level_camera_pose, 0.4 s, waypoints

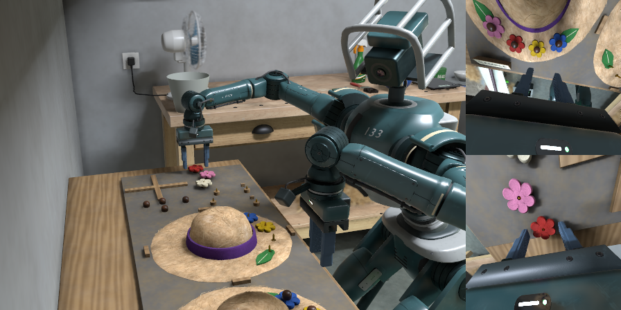R -131 597 1570, -1 100 0, -96 -1 -27, 59. L 155 499 838, -1 100 1, -25 -1 97, 40. Base. Camera 639, -1 34 94, 100 2 0
R467649643499600500404499473059 L539625460499600501475499597040 B500500500

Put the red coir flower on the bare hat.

R467651643500600500403500474059
